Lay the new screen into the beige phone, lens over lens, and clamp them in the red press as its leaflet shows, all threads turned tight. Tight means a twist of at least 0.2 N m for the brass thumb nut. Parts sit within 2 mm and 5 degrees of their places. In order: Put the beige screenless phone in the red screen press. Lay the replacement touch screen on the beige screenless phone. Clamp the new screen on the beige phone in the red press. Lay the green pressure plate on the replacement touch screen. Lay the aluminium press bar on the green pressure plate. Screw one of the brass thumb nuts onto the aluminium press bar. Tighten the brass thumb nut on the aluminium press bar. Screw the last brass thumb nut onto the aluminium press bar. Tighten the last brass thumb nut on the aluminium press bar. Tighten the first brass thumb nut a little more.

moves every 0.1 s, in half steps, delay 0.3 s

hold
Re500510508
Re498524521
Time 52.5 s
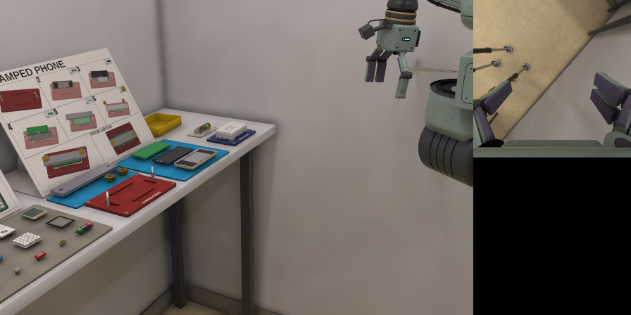C521 R583570533491600502481496598120e667541501

hold
Re498512511
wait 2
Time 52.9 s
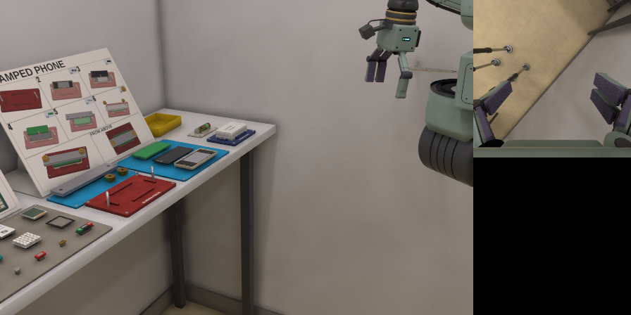C521 R583570533491600502481496598120e667544502

hold
B503501500
B513504500
B528509499
B542513499
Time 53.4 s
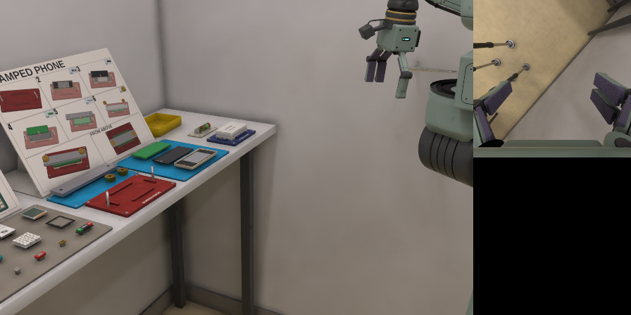C521 R583570533491600502481496598120e667545504

B552516499
B555516499
B550515499
B541513499
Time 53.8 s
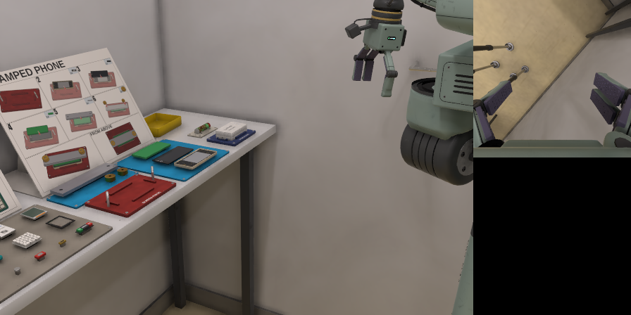C521 R574570537491600503481496598120e657545507

B528509499
B512504500
hold
hold
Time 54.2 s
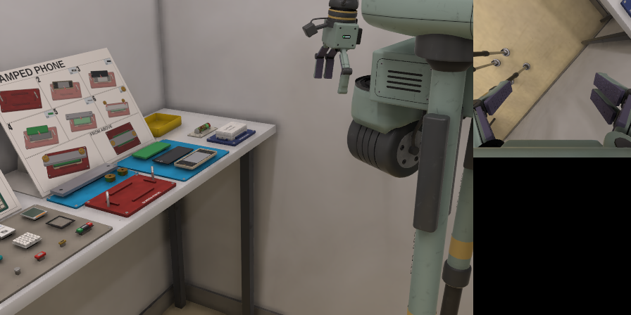C521 R553570545491600502481496598120e636545516

hold
hold
hold
hold
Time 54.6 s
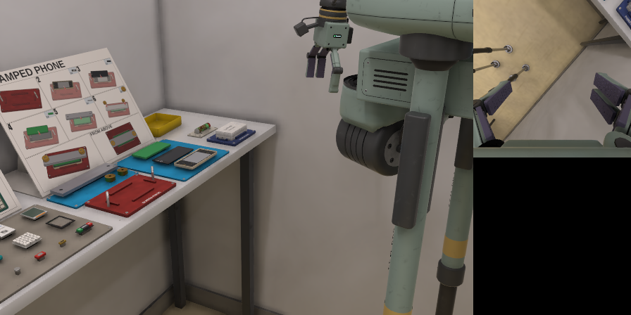C521 R550570546491600502482496598120e633545517

R478506505511494504460
R457512509522488509460
R445516510529486510460
R443516510531484512460
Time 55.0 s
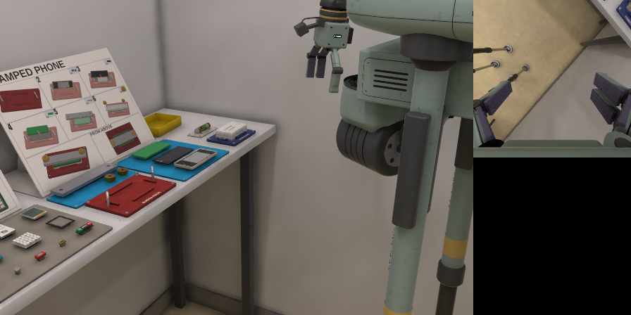C521 R550570546491600503481495598120e634545517

R441516513531484512460
R441516513533484509464
R439518511533486509500
R439516511532484507500
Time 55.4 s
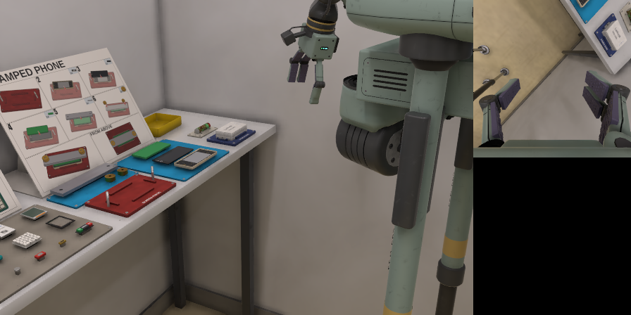C521 R538574549482596522472473592097e632547520

R429520513527482502500
R417524516520478498500
R407528516515476493500
R403528515512474489500e410484568
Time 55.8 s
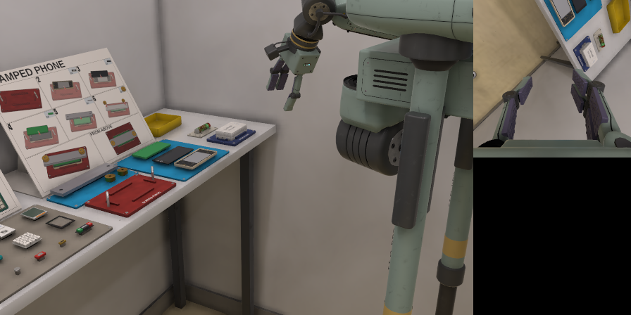C521 R525577551474587541464452580065e629548525

R399530516510474488500e399502575
R399530516507474486500e397500565
R411528515501478485500e403506554
R423522512494480483500e403526554
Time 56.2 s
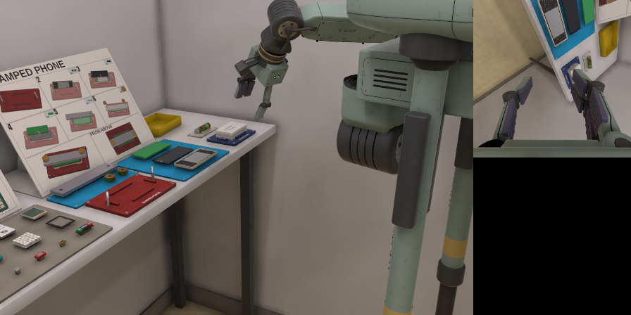C521 R505583554472585545447447567065e614543536

R437524510485482479500e409528544
R444524508479484478500
R450526507475484479500
R452528506475484479500
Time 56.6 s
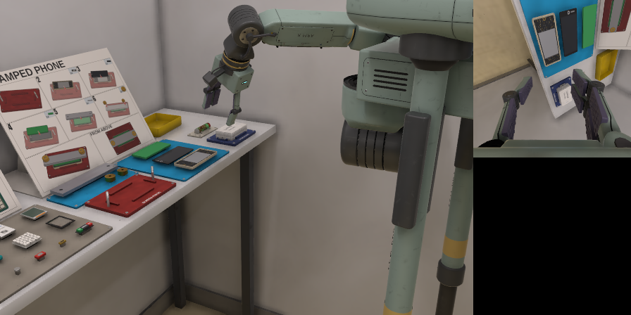C521 R487589557476589539431456558065e593546549

R458534505475484481500
R464540502475484481500e435512510
R476546501476486483500e446514507
R486544501478488484500
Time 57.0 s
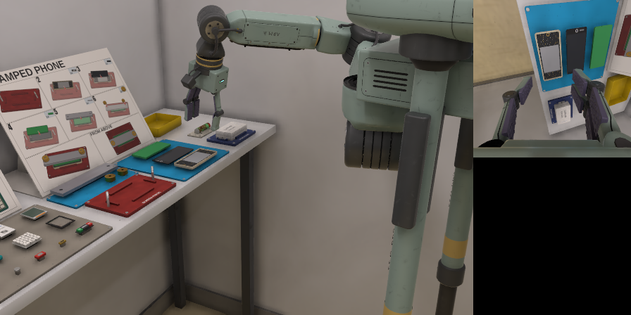C521 R477595559488597520419479555065e575549555

R494538499483492489500
R498526500493496495500
R500512500
R500504500
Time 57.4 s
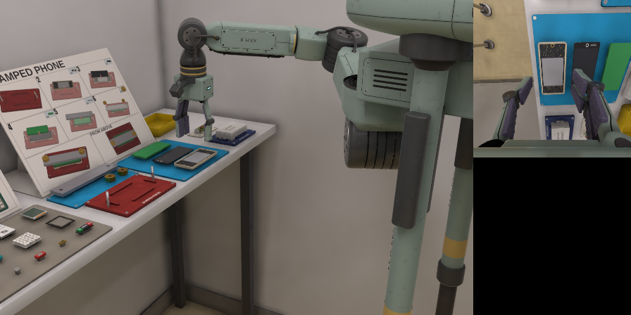C521 R472604559499600501413499549065e563553557

hold
hold
R499512504500498500500
R498526509
R500536508
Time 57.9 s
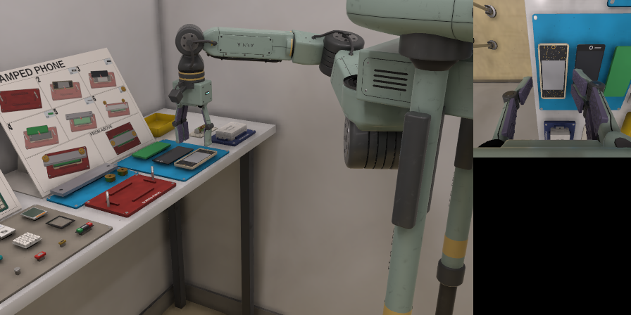C521 R472607559500600500412500548065e562555557

R501538504
R500534500
R500526500
R500516500
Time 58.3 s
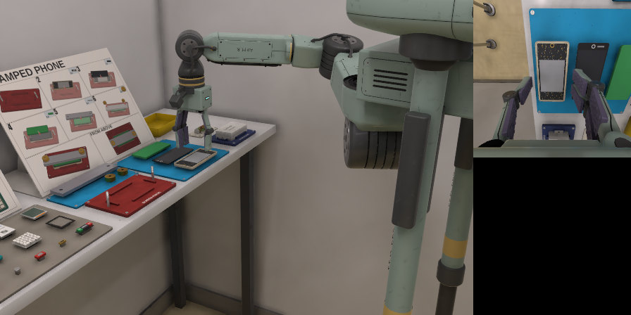C521 R472611560500600500412500547065e561557558

R500510500
hold
hold
R500500500500500500486
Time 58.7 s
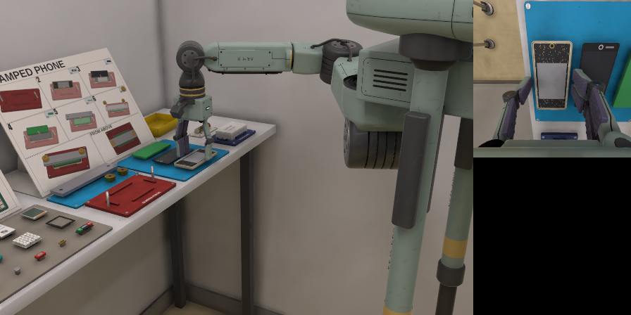C521 R472617560500600500412500547065e562560559

hold
hold
hold
hold
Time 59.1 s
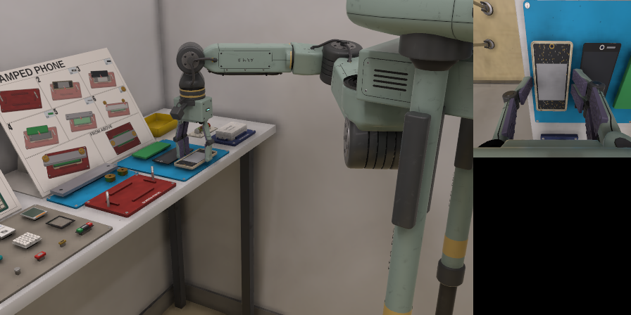C521 R472618560500600500412500547064e562560559

hold
R500500500500500500492
hold
hold
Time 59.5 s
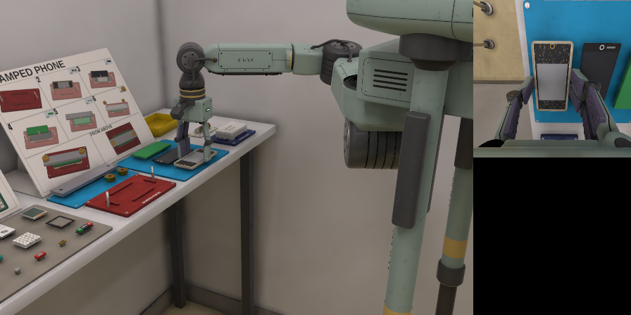C521 R472618560500600500412500547058e562560559

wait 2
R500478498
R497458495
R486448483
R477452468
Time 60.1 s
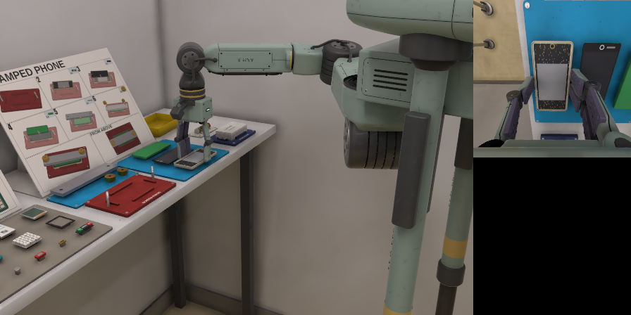C521 R472618560500600500412500547058e562560559

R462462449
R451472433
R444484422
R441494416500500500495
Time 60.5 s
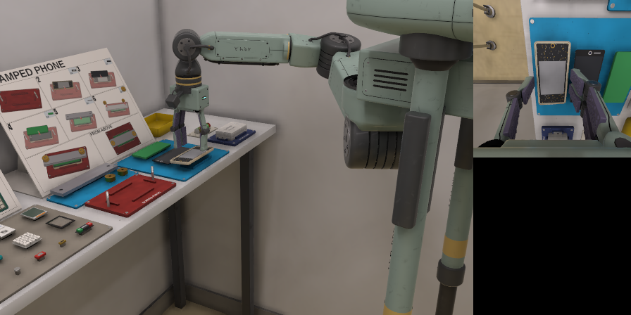C521 R469608557500600500412500547058e559556557

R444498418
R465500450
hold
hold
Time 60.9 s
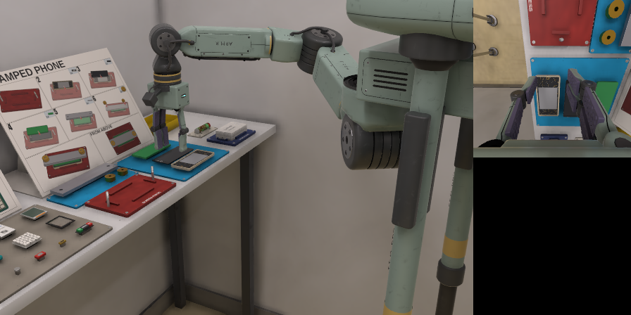C521 R458604541500600500412500547050e546552555

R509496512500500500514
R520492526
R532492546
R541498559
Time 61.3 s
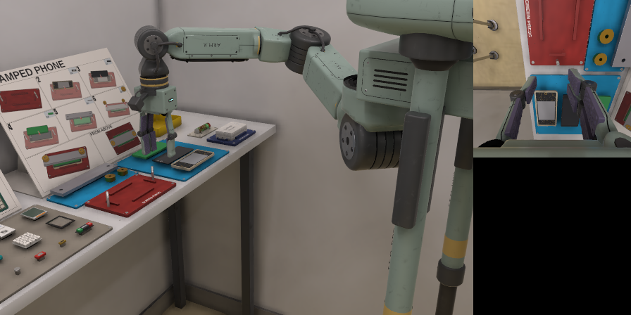C521 R453604535500600500412500547051e541552554

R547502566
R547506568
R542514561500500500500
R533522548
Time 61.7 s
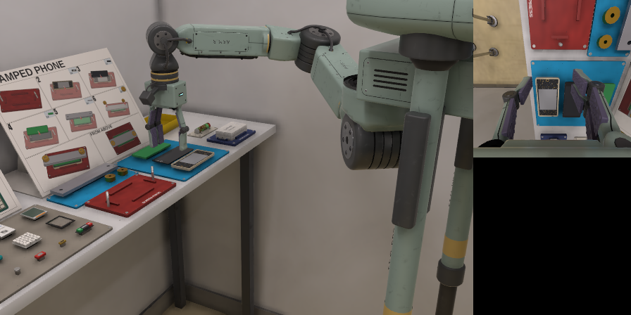C521 R459603543500600500412500547065e548552555

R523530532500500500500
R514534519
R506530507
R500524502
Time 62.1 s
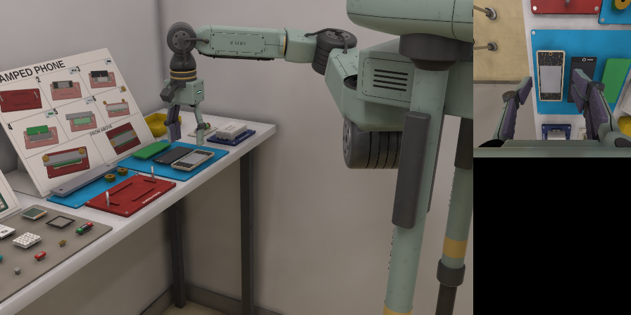C521 R468606556500600500412500547065e558554557

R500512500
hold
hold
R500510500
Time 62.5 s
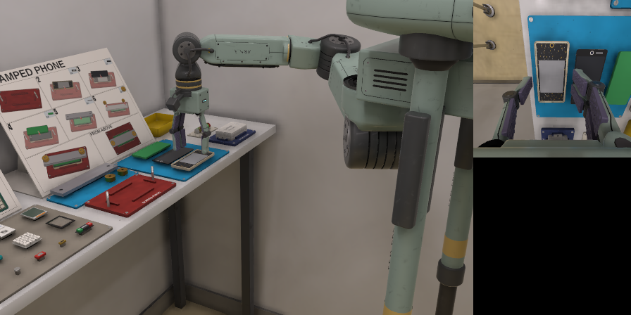C521 R470612558500600500412500547065e560557558

R502522500
R502526500
R500520500
R500514500
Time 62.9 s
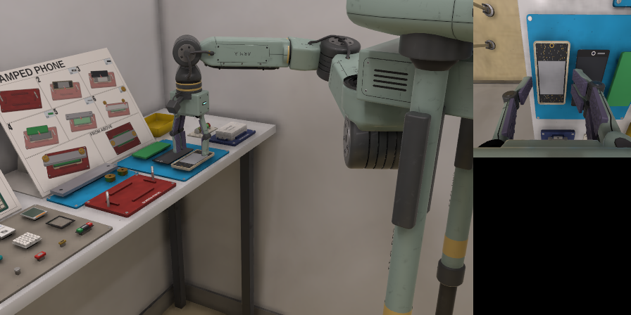C521 R470614558500600500412500547065e560558558

R500508500
hold
hold
R500500500500498500486
